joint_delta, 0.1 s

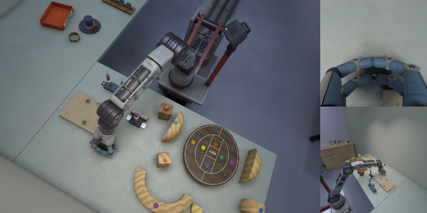R joints 12 30 73 5 54 76, 999 -135 809, 40 -1 -92, -2 -100 0, 0, tips 18 -7 130, 18 5 130, -18 12 131, -18 -12 131. Torso joints 54. Base. Camera 1119 85 1781, -41 -8 -91, -45 89 12

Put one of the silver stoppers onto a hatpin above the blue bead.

R500498492500510501500t500502499i500498498m500497498r500503498
